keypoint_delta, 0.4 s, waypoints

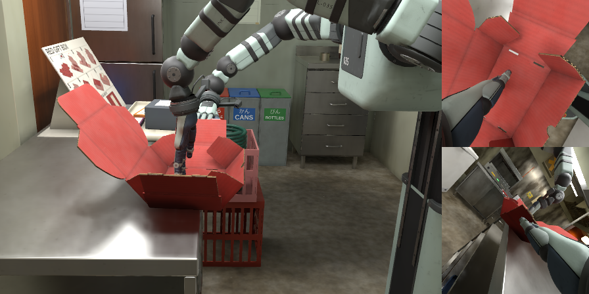R -30 368 1195, -7 92 -38, -13 -39 -91, 24, tips 46 87 62, 22 121 81, 4 128 87, -15 122 82. L -16 327 916, 74 65 -18, 63 -76 -16, 25, tips 47 -87 62, 23 -120 82, 4 -129 85, -15 -122 82. Base. Camera 1244, 1 31 95, 100 -2 0

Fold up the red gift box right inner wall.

R494495447504503512503502503t500500501i500500500m499502497 L503513498499497501520477496t500500500i500500500m499511511r499500500 B500500500
